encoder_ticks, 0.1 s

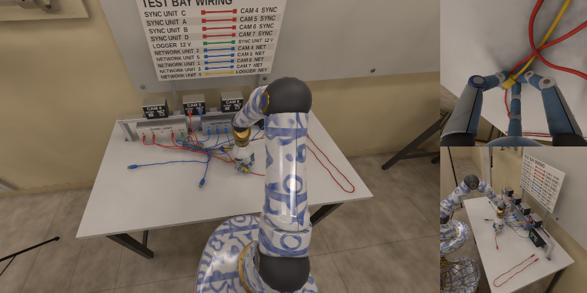R joints 9 39 10 107 -18 47 59, 465 -36 815, -18 -11 -98, 69 -72 -5, 10, tips 0 -16 147, 10 8 145, -5 9 143. Torso joints 504. Base. Head -8 50. Camera 16 140 1524, 64 -9 -77, -14 -99 0
2152,2490,2166,3266,1845,2580,2724,10,0,-16,147,10,8,145,-5,9,143,504,0,0,2048,1957,2616

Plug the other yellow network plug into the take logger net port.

2152,2490,2164,3269,1844,2578,2725,1,0,6,135,-11,-6,130,11,-6,129,504,0,0,2048,1957,2616
